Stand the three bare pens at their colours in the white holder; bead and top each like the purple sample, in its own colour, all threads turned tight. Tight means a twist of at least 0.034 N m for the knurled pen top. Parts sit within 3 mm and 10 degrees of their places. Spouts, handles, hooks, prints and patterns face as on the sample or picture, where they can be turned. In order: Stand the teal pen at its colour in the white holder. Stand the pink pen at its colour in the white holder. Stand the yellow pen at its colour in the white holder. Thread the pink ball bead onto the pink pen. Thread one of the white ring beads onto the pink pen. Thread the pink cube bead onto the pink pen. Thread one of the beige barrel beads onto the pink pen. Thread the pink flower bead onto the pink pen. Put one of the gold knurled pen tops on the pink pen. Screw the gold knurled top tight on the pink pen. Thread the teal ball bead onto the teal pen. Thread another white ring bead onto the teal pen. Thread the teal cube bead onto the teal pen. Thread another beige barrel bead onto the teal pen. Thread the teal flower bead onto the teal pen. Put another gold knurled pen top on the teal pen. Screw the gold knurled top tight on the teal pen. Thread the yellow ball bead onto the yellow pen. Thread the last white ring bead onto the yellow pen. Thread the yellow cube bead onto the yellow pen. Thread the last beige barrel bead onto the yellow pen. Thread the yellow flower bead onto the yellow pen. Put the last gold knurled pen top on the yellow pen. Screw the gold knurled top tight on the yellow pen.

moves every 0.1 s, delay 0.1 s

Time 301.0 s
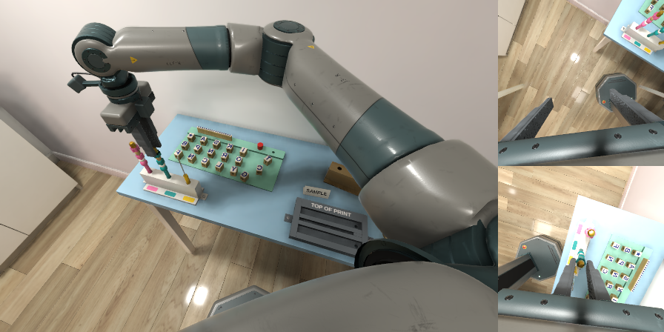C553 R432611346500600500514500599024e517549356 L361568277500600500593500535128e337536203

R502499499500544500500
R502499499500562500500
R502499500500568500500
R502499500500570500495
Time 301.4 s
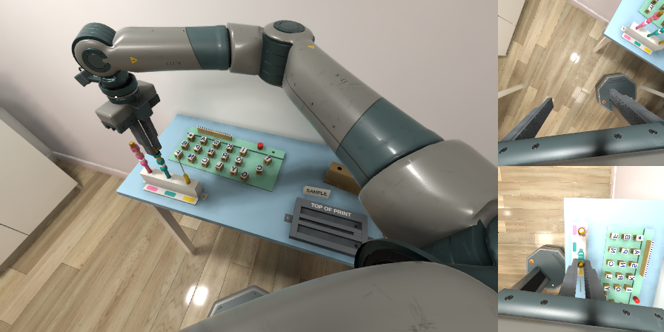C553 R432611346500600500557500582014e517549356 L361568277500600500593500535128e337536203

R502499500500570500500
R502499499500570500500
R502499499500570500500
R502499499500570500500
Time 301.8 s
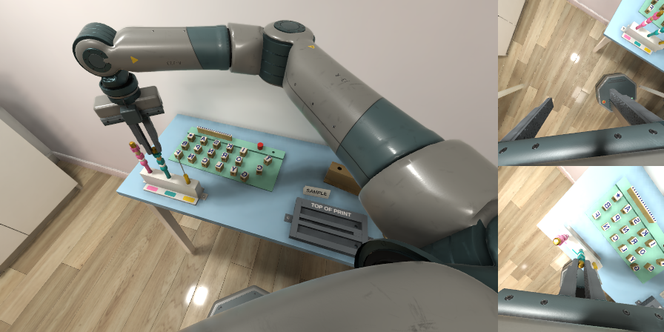C553 R432611346500600500596500526014e518549356 L361568277500600500593500535128e337536203

R502499499500570499500
R502499499500570499500e496505499
R501499499500570499500
R501499499500570500500
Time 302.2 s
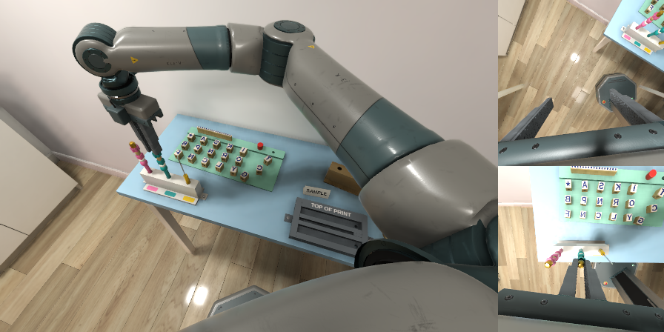C553 R432611346500600500586500450014e517549356 L361568277500600500593500535128e337536203

R502499499500570500500
R502499499500570500500
R502499499500570500500
R502499500500570500500
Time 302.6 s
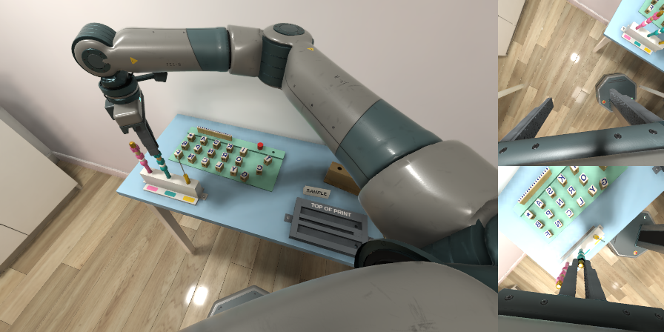C553 R432611346500600500515500401014e517550356 L361568277500600500593500535128e337536203

R502499499500570500500
R502499499500570500500
R502499499500570500500
R502499499500570500500
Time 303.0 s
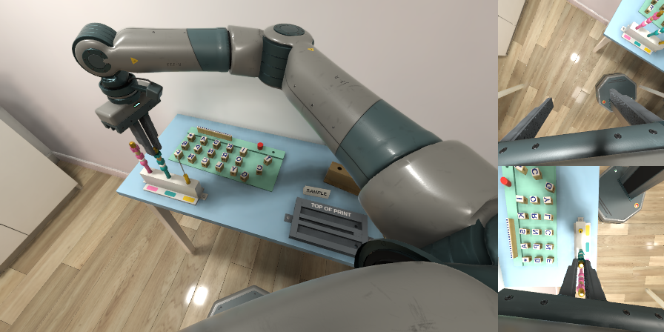C553 R432611346500600500440500420014e517551356 L361568277500600500593500535128e337536203

R502499499500570500500
R501499499500570500500
R501499500500570500500
R501499500500570500500
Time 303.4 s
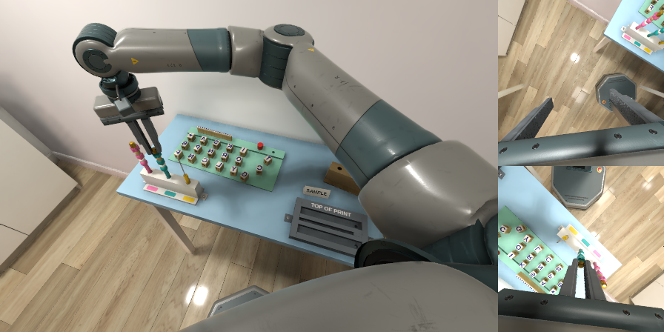C553 R432611346500600500401500487014e517551356 L361568277500600500593500535128e337536203

R502499499500570500500
R502499499500570500500
R502499499500566500500
R502499499500548500500
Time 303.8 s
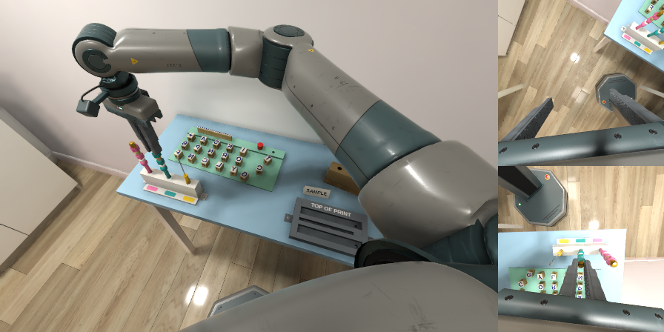C553 R432611346500600500421500562014e517551356 L361568277500600500593500535128e337536203

hold
R502499499500510500500
hold
hold
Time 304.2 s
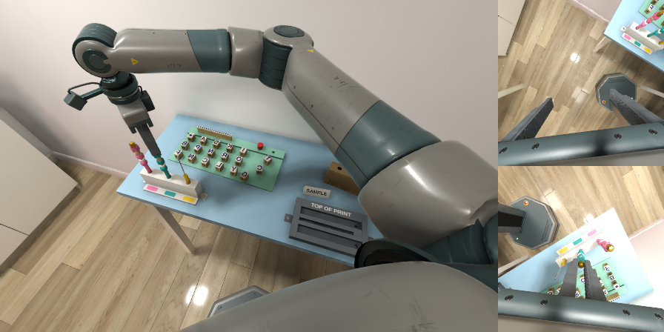C553 R433611346500600500445500583014e517551356 L361568277500600500593500535128e337536203

hold
R501499499500478500510
R501499500500456500500
R501499500500438500500
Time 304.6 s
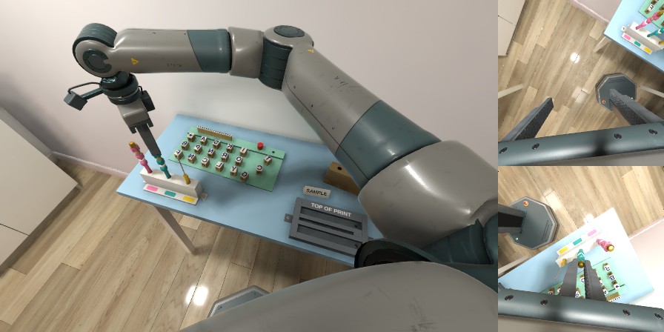C553 R432611346500600500436500577024e517551356 L361568277500600500593500535128e337536203

R501499500500432500500
R501499499500431500500
R501499499500431500500
R502498499500430500500
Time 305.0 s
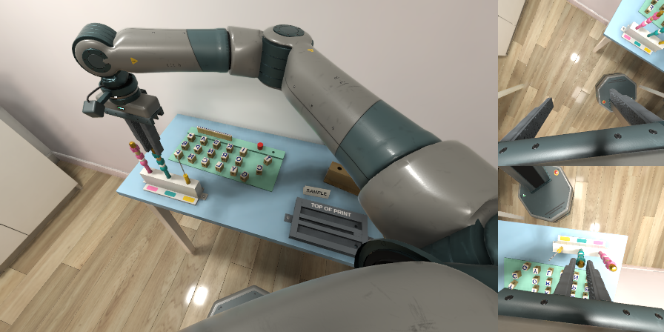C553 R432611346500600500401500512024e517551356 L361568277500600500593500535128e337536203

R502498499500430500500
R502499499500430500500
R501499499500430501500
R501499500500430501500
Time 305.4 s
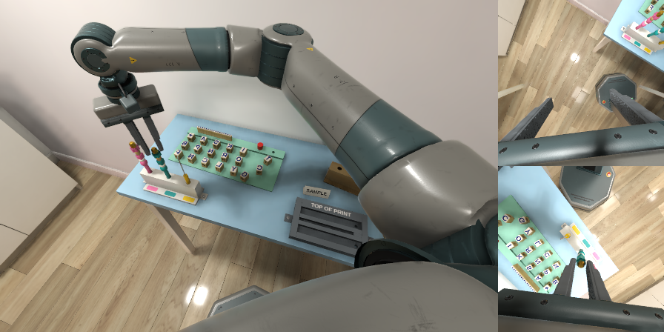C553 R432611346501600500422500438024e517550356 L361568277500600500593500535128e337536203

R502499500500430501500
R502499500500431500500
R502499499500431500500
R501499499500430500500
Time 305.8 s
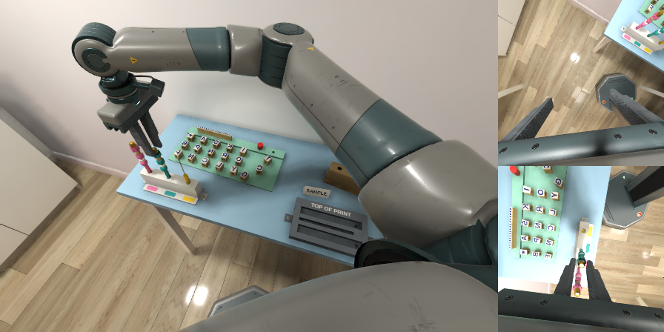C553 R432611346500600500489500401024e517550356 L361568277500600500593500535128e337536203

R501499499500434500500
R501499499500452500500
R502499499500473500500
hold
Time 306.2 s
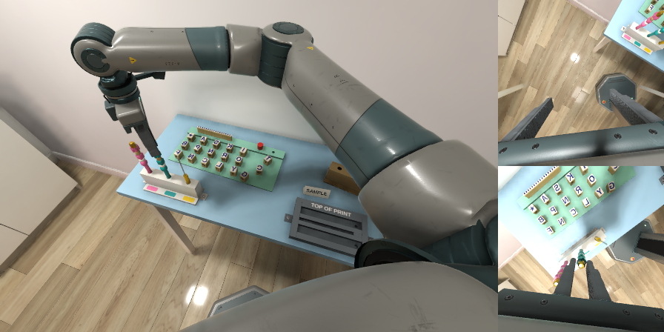C553 R432611346500600500553500415024e517550356 L361568277500600500593500535128e337536203

hold
hold
hold
R501499499500520501487
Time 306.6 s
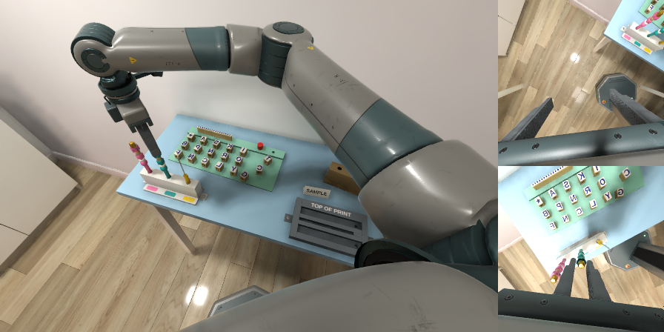C553 R432611346500600500558500418024e517550356 L361568277500600500593500535128e337536203

R501499499500540501500
R501499499500556500500
R502499499500561500495
R502499499500562500500
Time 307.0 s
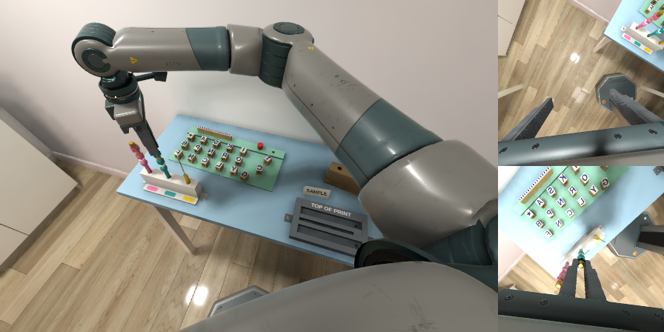C553 R432611346500600500519500402014e517550356 L361568277500600500593500535128e337536203

R502499499500561500500
R502499499500553500500
R502499499500542500500
R501499499500529500500
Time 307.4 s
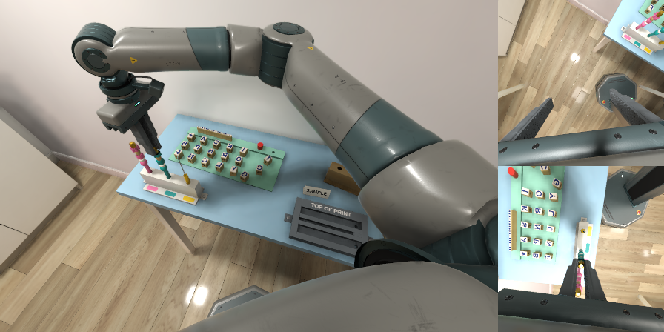C553 R432611346500600500455500411014e517550356 L361568277500600500593500535128e337536203

R501499499500519500500
R501499499500513500500
R502499499500511500500
R502499500500511500500
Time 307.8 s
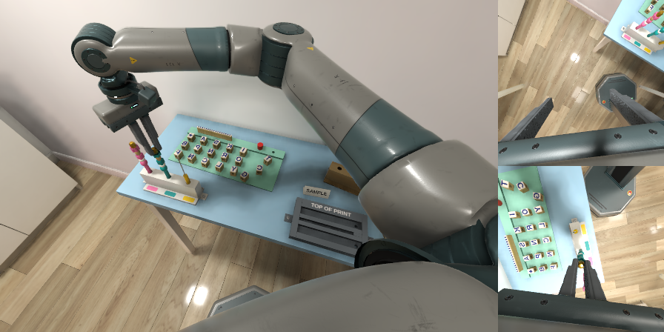C553 R432611346500600500437500423014e517550356 L361568277500600500593500535128e337536203

R502499500500511500500
R502499499500517500500
R502499499500522500500
R501499499500521500500
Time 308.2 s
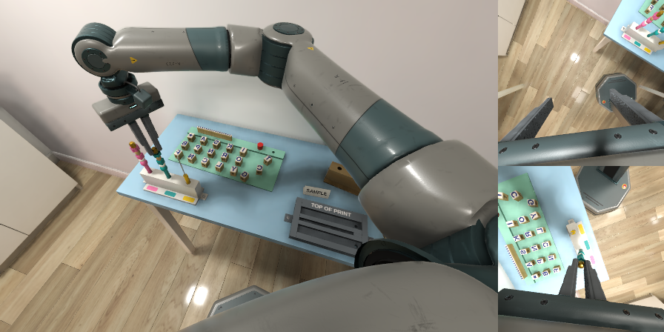C553 R432611346500600500424500435014e517550356 L361568277500600500593500535128e337536203

R501499499500517500500
R501499499500513500500
R502499499501511500500
R502499499500510500500
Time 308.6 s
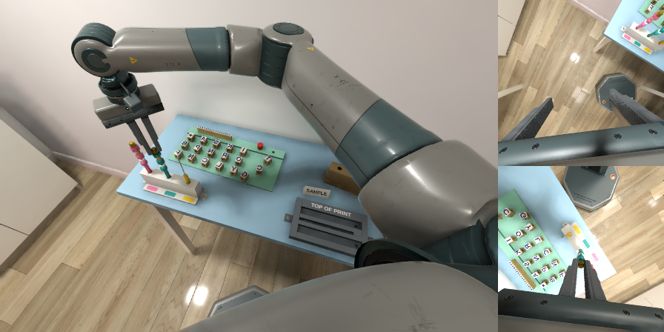C553 R432611346500600500413500451014e517550356 L361568277500600500593500535128e337536203

R502499499500511500500
R502499500500517500500
R502499500500522500500
R502499499500521500500
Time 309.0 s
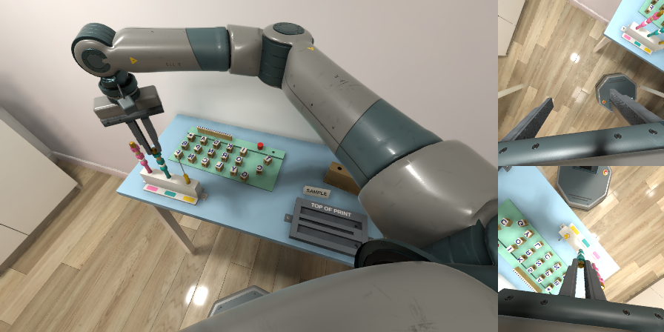C553 R432611346500600500406500465014e517550356 L361568277500600500593500535128e337536203

R502499499500517500500
R501499499500513500500
R502499499500500500500
hold
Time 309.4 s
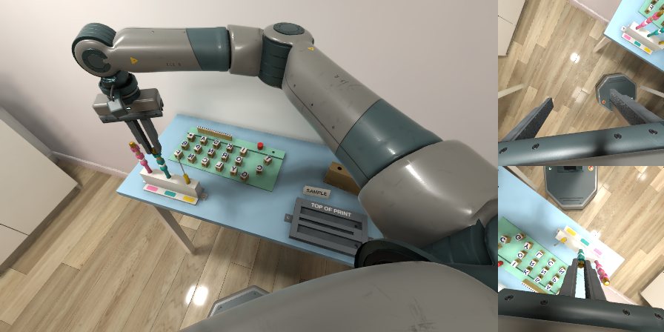C553 R432611346500600500401500483014e517550356 L361568277500600500593500535128e337536203

hold
hold
hold
R501499499500501500500
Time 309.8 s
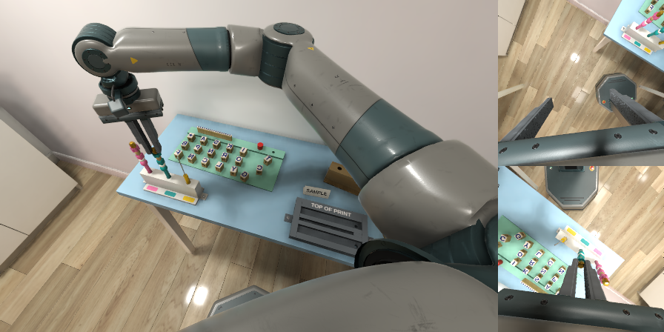C553 R432611346500600500402500479014e517550356 L361568277500600500593500535128e337536203

R501499499500509500500
R502499499500516500500
R502499499500515500500
R502499499500510500500
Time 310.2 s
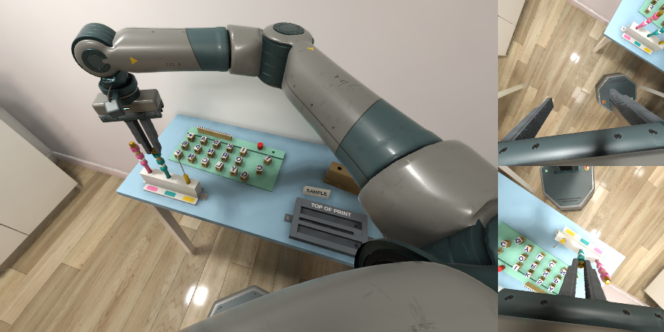C553 R432611346500600500400500491014e517550356 L361568277500600500593500535128e337536203

hold
hold
hold
hold
R502499500500494500500
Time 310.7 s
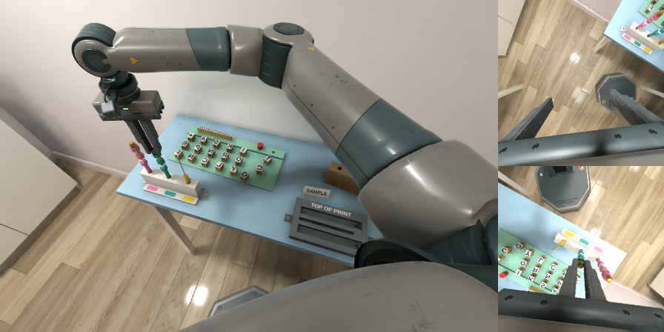C553 R432611346500600500400500495014e517550356 L361568277500600500593500535128e337536203

R502499500500489500500
R502499500500489500500
R502499499500493500518
hold
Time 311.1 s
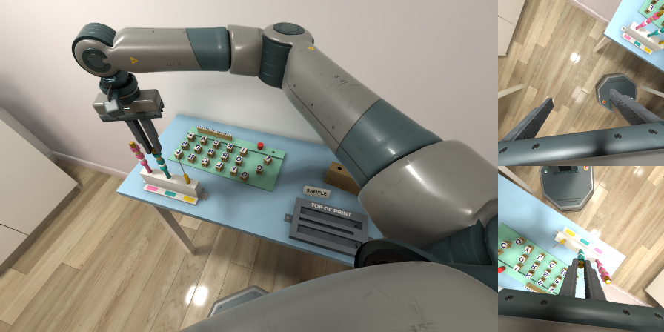C553 R432611346500600500401500485014e517550356 L361568277500600500593500535128e337536203

hold
R501499499
R501497499
R501488499
R505478500
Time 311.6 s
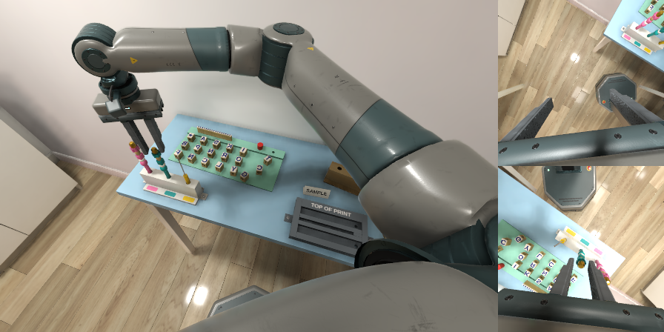C553 R432611346500600500401500483032e517550356 L361568277500600500594500535128e337536203

R520469501
R540466502500499500500
R562473501500497501500
R578484498500495500500
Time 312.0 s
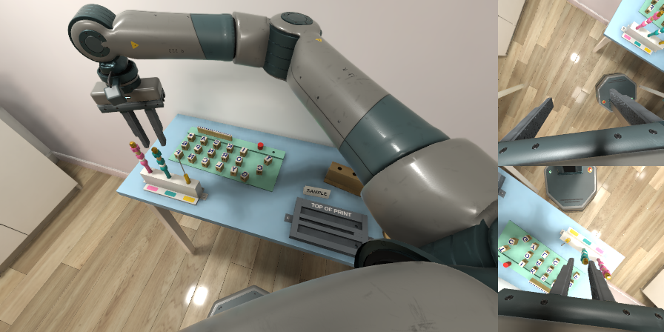C553 R440602347500600500401500483032e527544359 L361568277500600500593500535128e338536203

R587493494500492500500
R590497490500490499500
R591499488499488499500
R591500487499488499500
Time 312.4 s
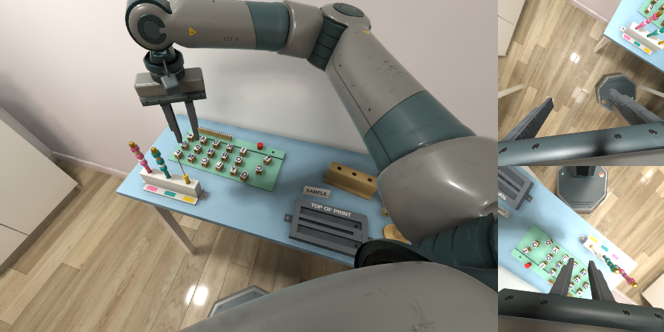C553 R466599345499600501403499474032e552545362 L361568277500600500594500535128e337536203

R591500487499487499500
R592500487499487499500
R592500487499487499500
R592500487499487499500
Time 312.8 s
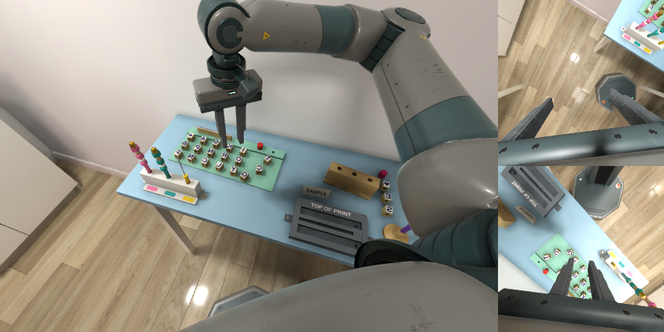C553 R496599342499600500408499461032e582547359 L360568277500600500593500535128e337536203

R591500487499487499500
R591500487500487499500e591503456
R591500487500487499500e592501446
R591500487500487499500
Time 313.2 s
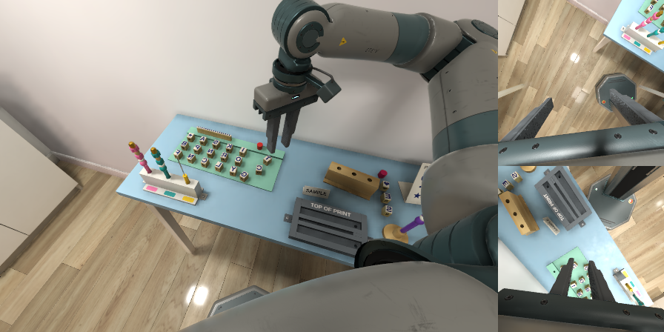C553 R521599339499600500414499449032e604548351 L360568277500600500593500535128e336536203

R591500487499487499500
R591500487499487499500
R590499487499488499500
R590499487500488499500
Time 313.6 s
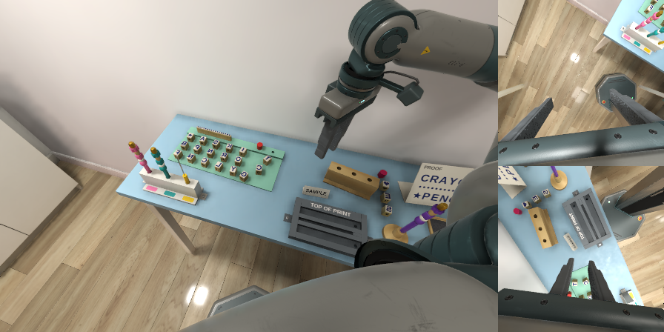C553 R554599335499600500423499436032e640549320 L360568277500600500593500535128e336536203

R589499487500488499500
R590499487500487499500
R589499487500487499500e534497400
R589499487500487499500e525499403
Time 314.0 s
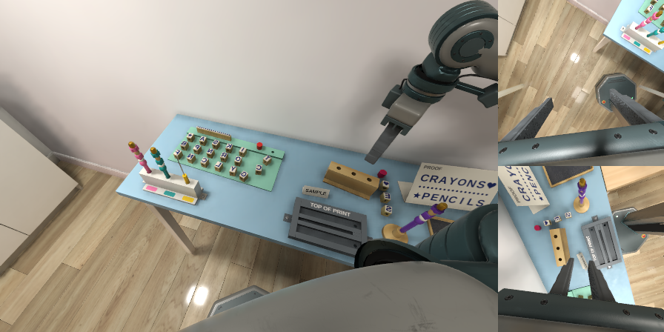C553 R583599332499600500433499426032e657547286 L360568277500600500593500535128e336536204

R589499487500487499500e515501413
R589500487500487499500e509501419
R588501483500487499500e503495424
R587502477500487499500e498489428
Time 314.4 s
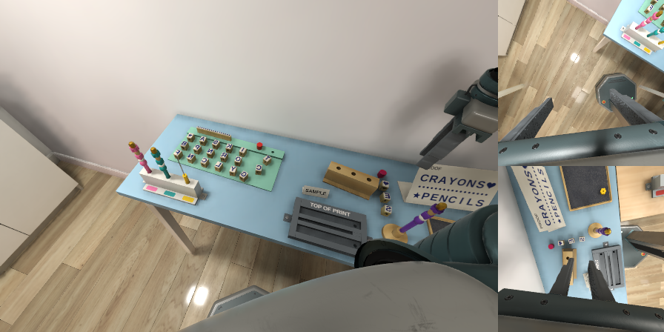C553 R612599328499600500445499417032e661547257 L360568277500600500593500535128e336536204

R584505471501487499500e494491431
R582510466501487499500e491496436
R579517462501487499500e490504441
R577524460500487499500e489508448
